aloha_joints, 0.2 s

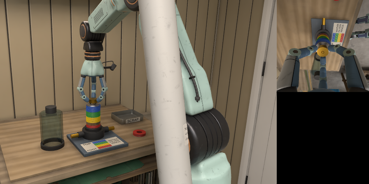R joints 21 12 93 4 64 -151, 441 -166 1003, 1 -1 -100, -63 78 -1, 34, tips 0 -25 146, 22 12 147, -21 13 146. Torso joints 190. Base. Camera -232 549 1275, 53 -81 -24, -83 -55 4
[0.364, 0.212, 1.624, 0.066, 1.125, -2.640, 0.24, 0.000, -0.025, 0.146, 0.022, 0.012, 0.147, -0.021, 0.013, 0.146, 0.190, 0.000, 0.000, 0.000]

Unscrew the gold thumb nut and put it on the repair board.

[0.366, 0.211, 1.628, 0.072, 1.121, -2.182, 0.27, 0.000, -0.027, 0.146, 0.024, 0.014, 0.147, -0.023, 0.013, 0.146, 0.190, 0.000, 0.000, 0.000]
